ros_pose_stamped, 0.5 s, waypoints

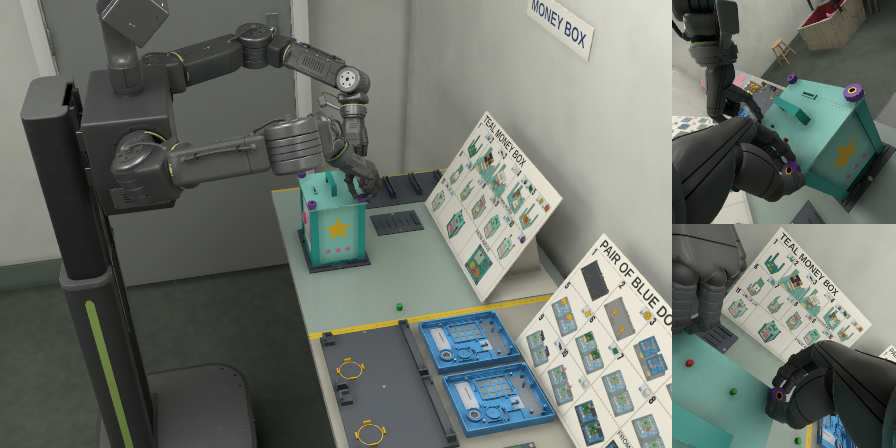R 531 -71 190, 0 -1 -100, 100 -8 0, 16, tips 14 24 104, 20 52 105, 5 53 105, -9 36 47, -18 35 42. L 530 66 189, 0 0 -100, 22 97 0, 14, tips 18 -26 105, 20 -53 106, 4 -51 105, -8 -34 49, -18 -34 44. Base. Camera 198 -1426 1092, 16 80 -58, 98 -21 -2
right_pose: {position: {x: 0.5315, y: -0.0707, z: 0.1896}, orientation: {x: 0.734, y: 0.679, z: -0.002, w: 0.002}}
right_gripper: {position: 0.0158}
right_thumb: {thumb_x: 0.0135, thumb_y: 0.0240, thumb_z: 0.1044}
right_index: {index_x: 0.0204, index_y: 0.0516, index_z: 0.1047}
right_middle: {middle_x: 0.0048, middle_y: 0.0532, middle_z: 0.1050}
right_ring: {ring_x: -0.0089, ring_y: 0.0360, ring_z: 0.0469}
right_little: {little_x: -0.0185, little_y: 0.0351, little_z: 0.0424}
left_pose: {position: {x: 0.5304, y: 0.0659, z: 0.1885}, orientation: {x: 0.112, y: 0.994, z: -0.001, w: 0.001}}
left_gripper: {position: 0.0138}
left_thumb: {thumb_x: 0.0183, thumb_y: -0.0257, thumb_z: 0.1046}
left_index: {index_x: 0.0202, index_y: -0.0529, index_z: 0.1060}
left_middle: {middle_x: 0.0038, middle_y: -0.0513, middle_z: 0.1049}
left_ring: {ring_x: -0.0078, ring_y: -0.0335, ring_z: 0.0486}
left_little: {little_x: -0.0178, little_y: -0.0338, little_z: 0.0440}
base: {forward: 0.0000, left: 0.0000, turn_left: 0.000}

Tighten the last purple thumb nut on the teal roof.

right_pose: {position: {x: 0.5306, y: -0.0719, z: 0.1994}, orientation: {x: 0.392, y: 0.920, z: -0.003, w: 0.001}}
right_gripper: {position: 0.0271}
right_thumb: {thumb_x: 0.0133, thumb_y: 0.0191, thumb_z: 0.1043}
right_index: {index_x: 0.0199, index_y: 0.0589, index_z: 0.1046}
right_middle: {middle_x: 0.0048, middle_y: 0.0592, middle_z: 0.1050}
right_ring: {ring_x: -0.0089, ring_y: 0.0350, ring_z: 0.0499}
right_little: {little_x: -0.0185, little_y: 0.0331, little_z: 0.0463}
left_pose: {position: {x: 0.5290, y: 0.0658, z: 0.1884}, orientation: {x: 0.113, y: 0.994, z: 0.000, w: 0.002}}
left_gripper: {position: 0.0121}
left_thumb: {thumb_x: 0.0122, thumb_y: -0.0262, thumb_z: 0.1046}
left_index: {index_x: 0.0195, index_y: -0.0472, index_z: 0.1059}
left_middle: {middle_x: 0.0051, middle_y: -0.0548, middle_z: 0.1059}
left_ring: {ring_x: -0.0088, ring_y: -0.0333, ring_z: 0.0556}
left_little: {little_x: -0.0178, little_y: -0.0327, little_z: 0.0500}
